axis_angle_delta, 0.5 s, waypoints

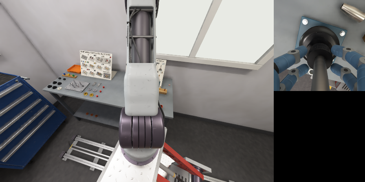R 385 -425 921, 0 -1 -100, -88 -47 0, 40, tips 19 -28 147, 18 28 146, -18 28 147, -18 -28 147. Base. Camera 160 117 1518, 28 -63 -72, -91 -41 0

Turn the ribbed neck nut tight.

position: -0.2 -0.1 0.0; rotation: 0.00 0.01 1.00 68.5; gripper: 3.9; thumb: 0.0 0.0 -0.1; index: 0.0 0.0 0.0; middle: 0.0 0.0 0.0; ring: 0.0 0.0 -0.1
base: 0.0 0.0 0.0
